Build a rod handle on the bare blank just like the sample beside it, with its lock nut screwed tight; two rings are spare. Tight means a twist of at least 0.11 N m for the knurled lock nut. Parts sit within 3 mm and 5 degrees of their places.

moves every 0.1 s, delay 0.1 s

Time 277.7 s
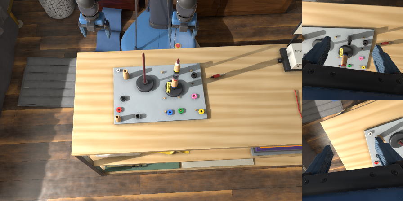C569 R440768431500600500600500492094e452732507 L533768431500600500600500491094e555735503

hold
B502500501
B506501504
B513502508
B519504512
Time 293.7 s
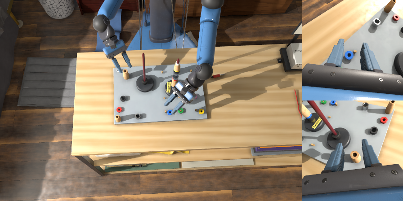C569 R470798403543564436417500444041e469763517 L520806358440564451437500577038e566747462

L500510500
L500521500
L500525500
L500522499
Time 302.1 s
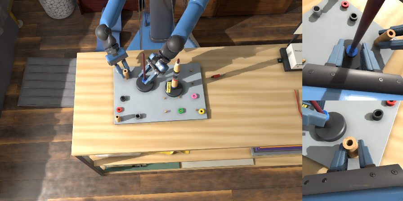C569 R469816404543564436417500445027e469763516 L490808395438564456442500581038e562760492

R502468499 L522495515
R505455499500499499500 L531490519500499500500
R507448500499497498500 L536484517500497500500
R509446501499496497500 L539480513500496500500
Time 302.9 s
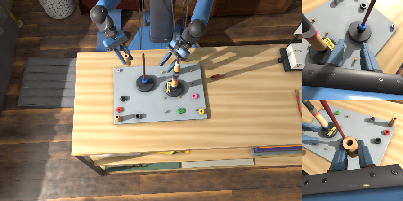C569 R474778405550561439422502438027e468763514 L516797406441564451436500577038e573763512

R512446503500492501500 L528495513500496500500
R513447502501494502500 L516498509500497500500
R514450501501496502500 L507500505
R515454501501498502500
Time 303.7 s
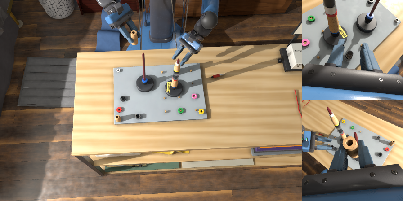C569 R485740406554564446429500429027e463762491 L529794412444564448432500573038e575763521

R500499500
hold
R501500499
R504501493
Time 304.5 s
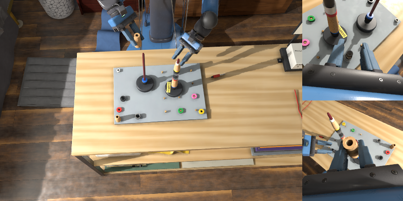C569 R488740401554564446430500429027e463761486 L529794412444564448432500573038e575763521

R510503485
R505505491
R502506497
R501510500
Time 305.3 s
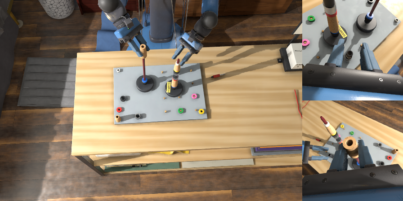C569 R493748394554564446430500429027e465761488 L529794412444564448432500573038e575763521

R500548500
R500551500
R499551500
R499551500
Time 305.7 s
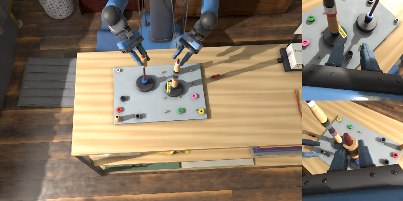C569 R493768394555564446430500429027e465763499 L529794412444564448432500573038e575763521

R500550500
R500547500
R500544500
R500535500
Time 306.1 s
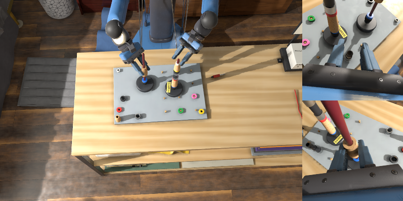C569 R493790394555564446430500429027e466763505 L529794412444564448432500573038e575763521

R500524500
R500514500 L500500500500499500500
R500507500500500500514
R500502500500500500512
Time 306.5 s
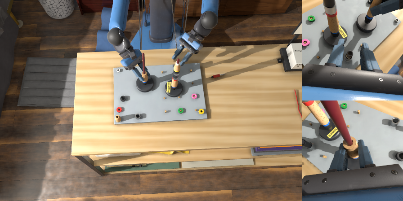C569 R493802394554564446429500429027e466763506 L529794412444564447431500573038e575763521

hold
hold
hold
hold
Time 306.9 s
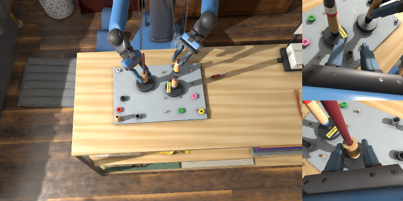C569 R493803394554564446430500429041e466763506 L529794412444564447431500573038e575763521

hold
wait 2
R495499505
R488498510
R478498514500501500500
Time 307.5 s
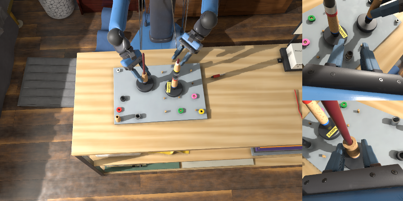C569 R492802395554564446429500429039e466763507 L529794412444564447431500573038e575763521

R469498511500502500500
R464500494500504500500
R464503475500507500500
R467504464501509500500
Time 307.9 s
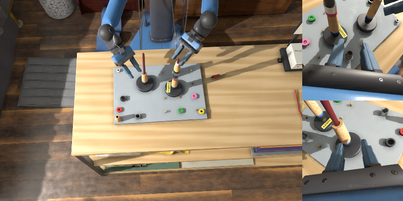C569 R480802398553564444427500432039e466763509 L529794412444564447431500573038e575763521

R471505459501511501500
R479506456500512501500
R485505454500512500500
R489504454500510500500
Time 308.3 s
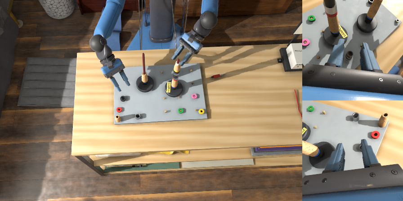C569 R467804380543564437417500444039e462762495 L529795412444564447431500573038e575763521

R490503458500508501500
R492502468500506501500
R495501480500504501500
R497500491
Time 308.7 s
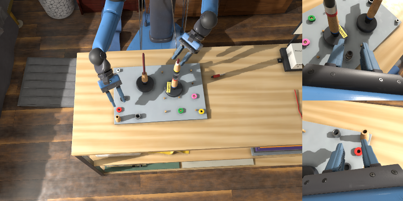C569 R463806362535565432411500454039e459759480 L529794412444564447431500573038e575763522

hold
hold
hold
R501511500
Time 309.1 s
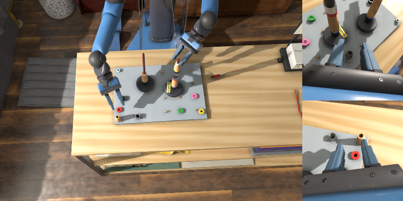C569 R462806360534565432410500455039e459758478 L529794412444564447431500573038e575763521

R501522500
R500525500
R500522500
R500516501
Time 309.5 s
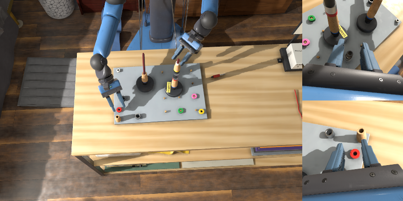C569 R462813360534565432411500455039e459758476 L529794412444564447431500573038e575763521

R500509501
hold
hold
R500500500499500499461
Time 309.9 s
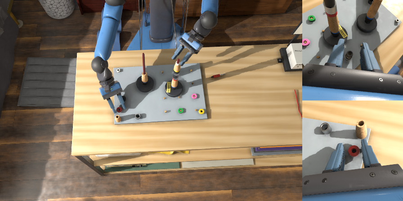C569 R462818360534565432411500455039e459757475 L529794412444564447431500573038e575763521

hold
R499500500500500500500
R500500500
hold
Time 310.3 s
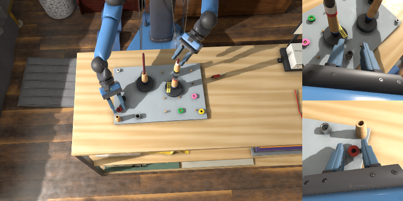C569 R462818360534564431411500455034e459757475 L529794412444564447431500573038e575763521

hold
R500500500
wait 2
R500493500
R500484501
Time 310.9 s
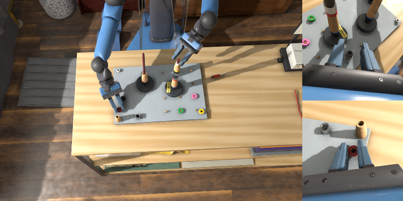C569 R462818360534564431411500455024e459757475 L529794412444564447431500573038e575763521

R501471504
R503460508500499499500
R505456514499498498500
R506455520499497497500
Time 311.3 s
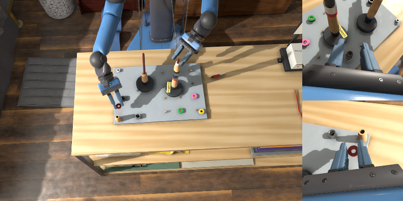C569 R463807362535564432411500455024e460759480 L529794412444564447431500573038e575763521

R507456525499496497500
R507458527499495498500
R507459528500494498500
R508459528500493498500
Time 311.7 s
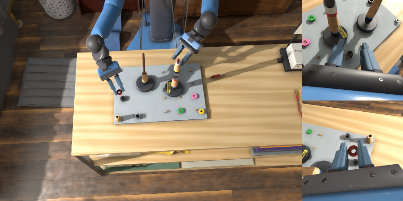C569 R465788372540562432413502451024e461761489 L529794412444564447431500573038e575763521

R510459527499492499500
R512459526499492500500
R515459525500492501500
R519460524501493501500
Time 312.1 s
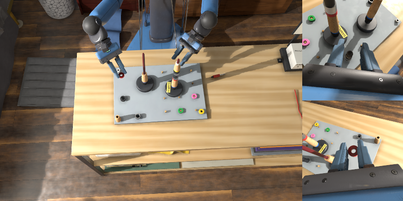C569 R469769384547561436419503442024e462762493 L529794412444564447431500573038e575763521

R522461523501494502500
R525462522501495502500
R527465521501497502500
R526469520501498502500
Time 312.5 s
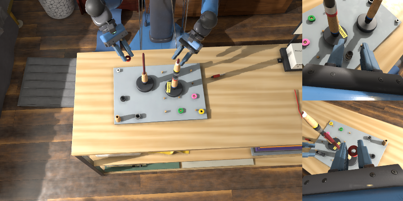C569 R478752394551563441424501435024e462762492 L529794412444564447431500573038e575763521

R520478515
R514486508
R507494503
R502498500
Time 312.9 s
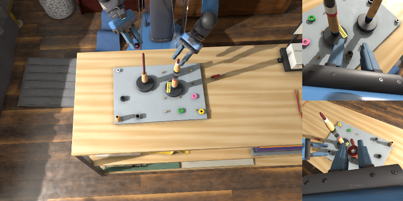C569 R487742401550564442425500434024e464762490 L529794412444564447431500573038e575763521

hold
hold
R505501495
R509502489
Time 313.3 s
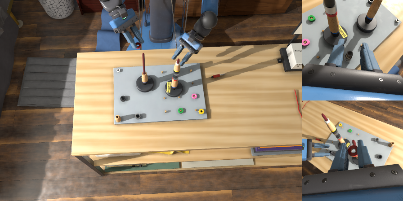C569 R488742401550564442425500434024e464762490 L529794412444564447431500573038e575763521

R511502486
R511503487
R507505491
R503506496
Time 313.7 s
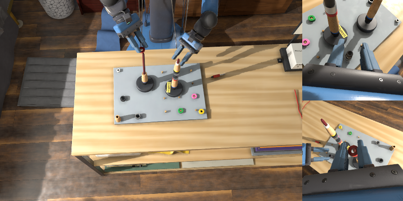C569 R492743396550565443425500434024e465761487 L529794412444564447431500573038e575763521

R501510499
R500515500
R500523501
R500530500
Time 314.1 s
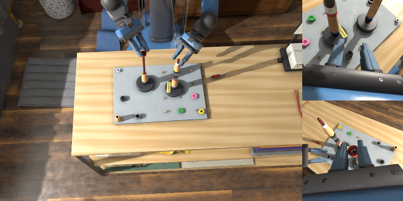C569 R493748394551564443425500434024e465761489 L529794412444564447431500573038e575763521

R500537500
R500542500 L500501500
R500544500 L501509500
R500544501 L501518500
